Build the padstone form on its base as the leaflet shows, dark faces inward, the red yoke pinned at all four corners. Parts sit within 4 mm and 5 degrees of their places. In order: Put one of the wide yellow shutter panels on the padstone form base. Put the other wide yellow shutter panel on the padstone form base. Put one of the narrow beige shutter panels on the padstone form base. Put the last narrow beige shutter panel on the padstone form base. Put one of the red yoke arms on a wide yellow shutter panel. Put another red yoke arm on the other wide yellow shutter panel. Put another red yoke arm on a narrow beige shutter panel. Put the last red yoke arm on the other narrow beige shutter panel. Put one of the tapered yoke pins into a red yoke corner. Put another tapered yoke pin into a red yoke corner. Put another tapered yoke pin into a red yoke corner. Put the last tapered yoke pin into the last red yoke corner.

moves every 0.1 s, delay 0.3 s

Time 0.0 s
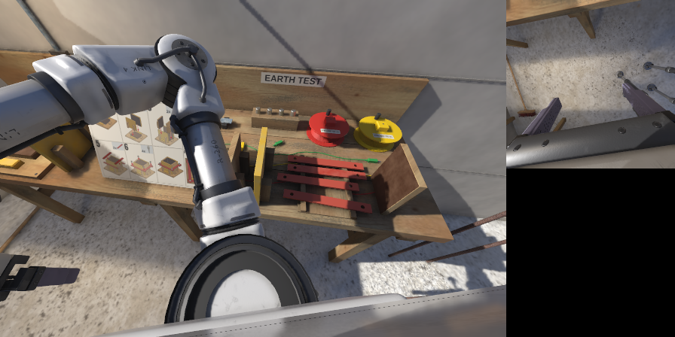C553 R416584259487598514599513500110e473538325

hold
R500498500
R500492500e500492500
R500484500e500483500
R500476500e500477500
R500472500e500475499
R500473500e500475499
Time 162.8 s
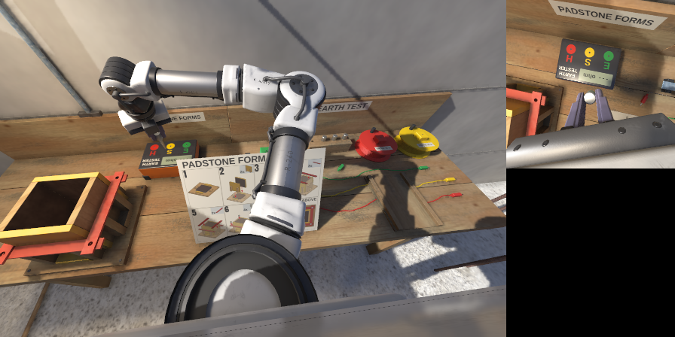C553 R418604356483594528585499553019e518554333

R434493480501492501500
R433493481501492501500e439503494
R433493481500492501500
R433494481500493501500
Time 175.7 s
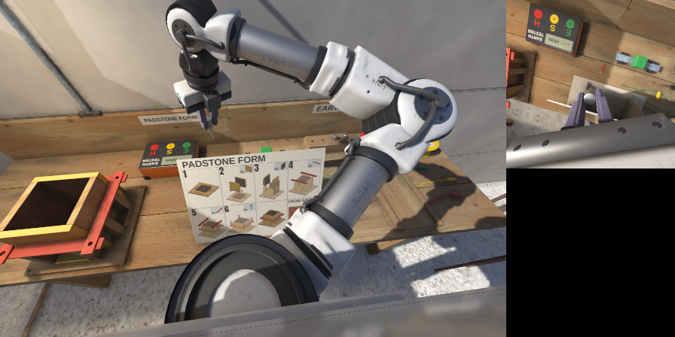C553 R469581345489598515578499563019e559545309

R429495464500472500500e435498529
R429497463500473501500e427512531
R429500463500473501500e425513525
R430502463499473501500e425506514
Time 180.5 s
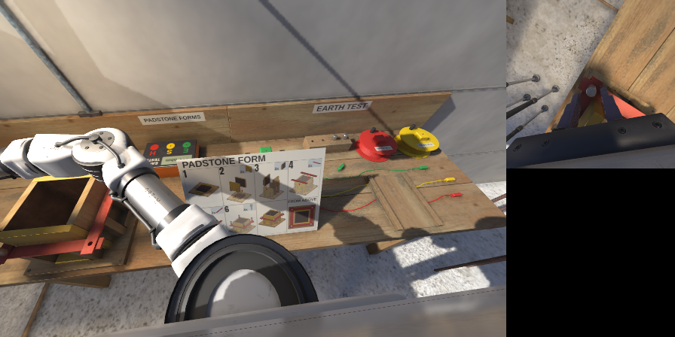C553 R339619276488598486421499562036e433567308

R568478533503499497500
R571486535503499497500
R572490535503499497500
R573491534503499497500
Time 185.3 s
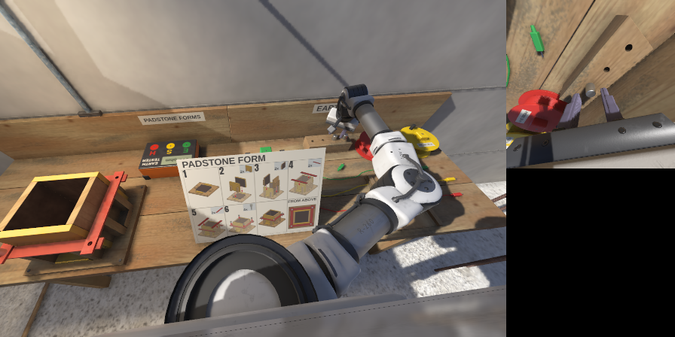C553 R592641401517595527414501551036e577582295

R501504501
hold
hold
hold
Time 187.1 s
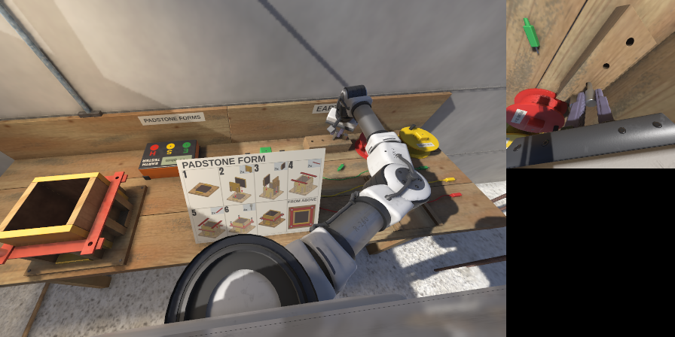C553 R593640403517595527414501551019e575583297

R447483481500528500500e500485499
R439490479500529500500e496489506
R436492479500529501500e493492510
R436494478499530501500e489496516
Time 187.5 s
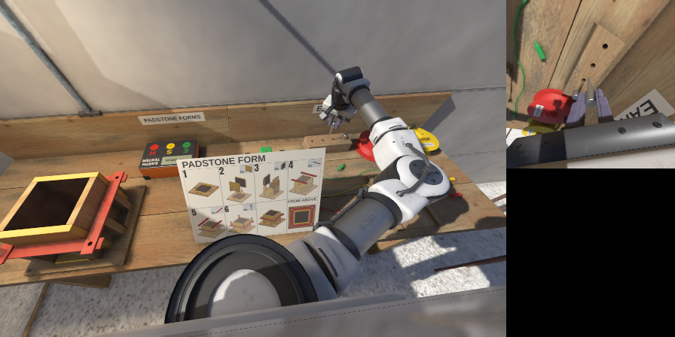C553 R583627400522595523427501568019e576575296

R436495478499531501500
R435496478499532500500e481485523
R435496478500532500500e477472524
R435495478500532500500e473463523
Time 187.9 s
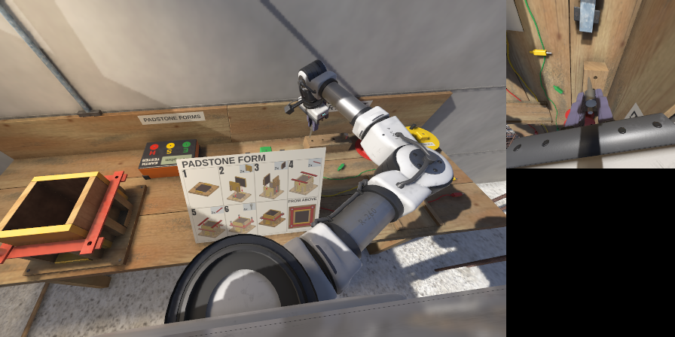C553 R558623391530595513461500592019e574571299

R434494478500532501500e471469523
R434495478500532501500e468473523
R434495478500532501500e468482523
R434495478500532501500
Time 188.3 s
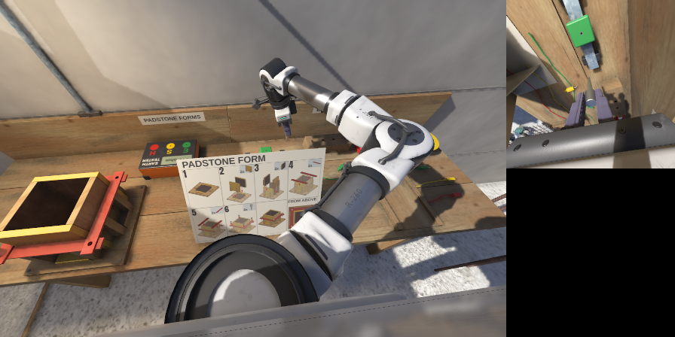C553 R532621381533594499505500600019e565561308

R434495478499532501500
R434495478499532501500
R433495479500532500500
R433495479500532500500
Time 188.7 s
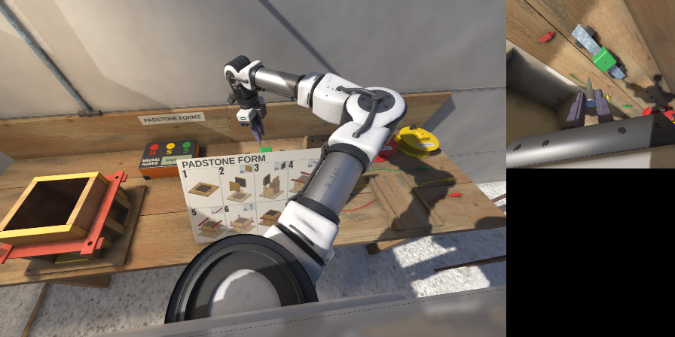C553 R505619372529595486548499588019e553554317

R434494479500532501500
R434494479500532501500
R434494480500531500500
R433495480500531500500e469503512
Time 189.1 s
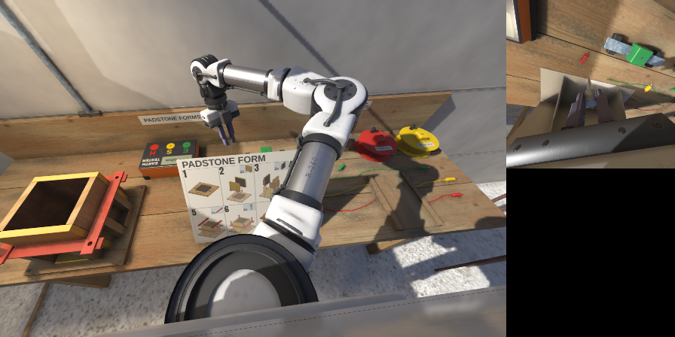C553 R478617363519595474582499558019e540553325

R434495480500532501500e471505511
R434495480500532501500
R434494481500532501500
R433495481500532500500
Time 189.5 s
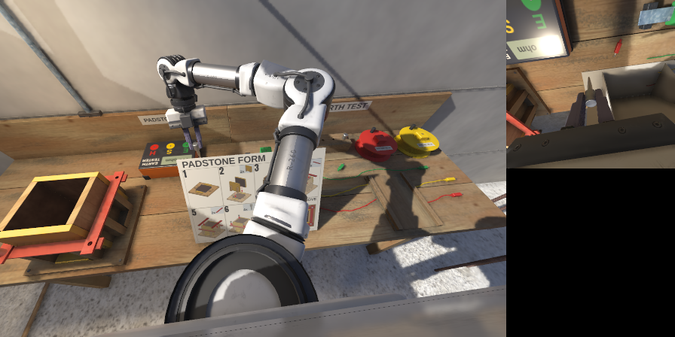C553 R450614354506595469599499517019e527553331

R433495482500531500500
R433495482500528501500
R435496482501525501500
R438498483501525501500
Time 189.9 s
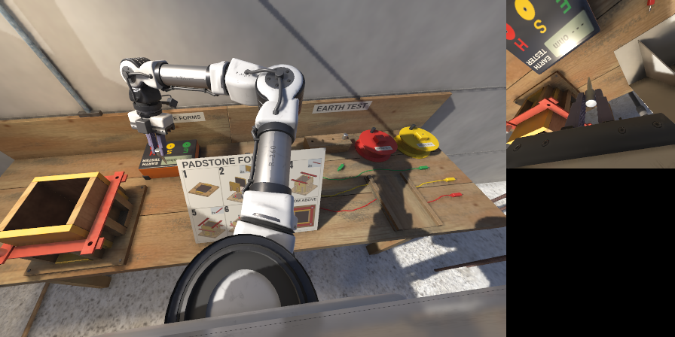C553 R423613346492595470596499472019e513552334

R448500486500524500500
R464502491500521500500
R479504496500516501500
R490505499501511501500
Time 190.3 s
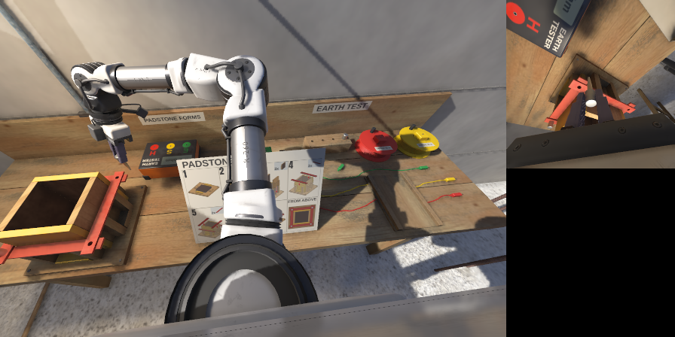C553 R396611338481595476579500438019e496548333

R496504500500506500500
R499502500500502500500
hold
hold
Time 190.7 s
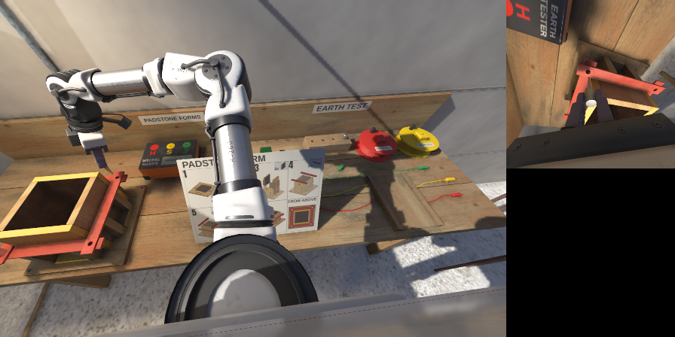C553 R385613336475595481561500421019e489546332

hold
R500505501
R501512501
R501519500
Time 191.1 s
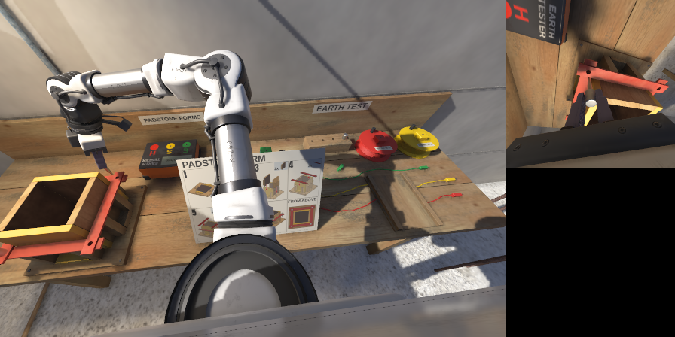C553 R385613336475595482560500420019e488546332

R501523500500500499500
R500524500
R499523500
R500519500
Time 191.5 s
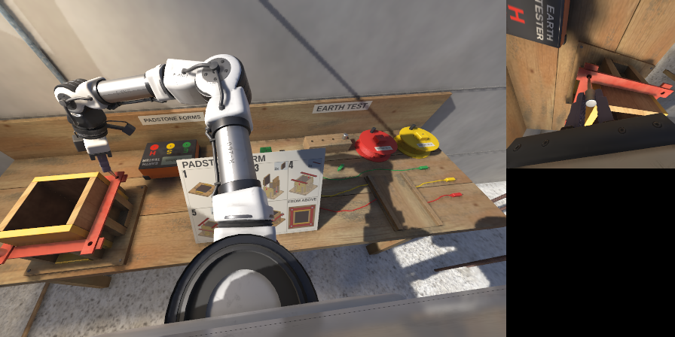C553 R385619336475595481560500420019e488548333

R500514499
R499510499
R499508500
hold
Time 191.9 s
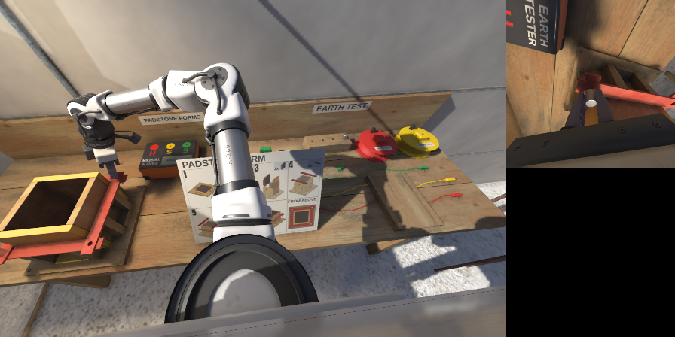C553 R385628336476595481560500420019e487552334

hold
R499502500500500500517
hold
hold
hold
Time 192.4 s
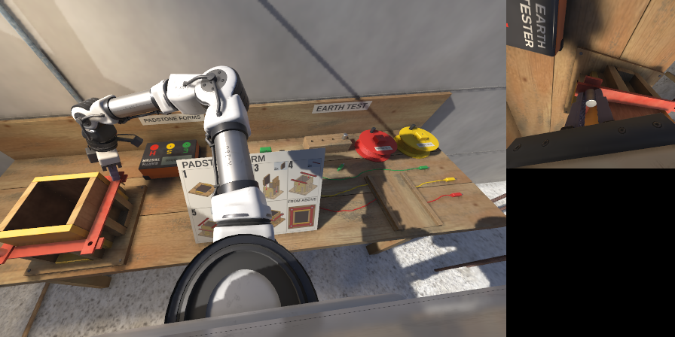C553 R385630336476595481560500420019e487553334

R500500500
hold
R500499500
R501493500
R502484500
R506472501
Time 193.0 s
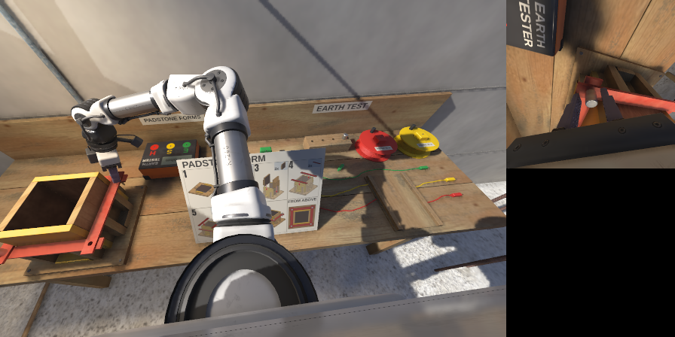C553 R385630336476595481560500420036e487553334

R514465503
R530464508502499499500e531486498
R546469514504498497500e542494500
R558482518504497496500e550500500
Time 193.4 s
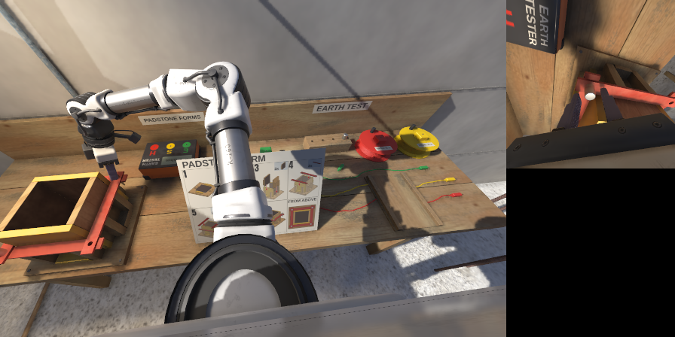C553 R386624336476595481560500420036e488550333

R564494519504497496500e554507499
R567503520505497496500e556504494
R568506520505497496500e553500489
R568507520505497496500e551497485
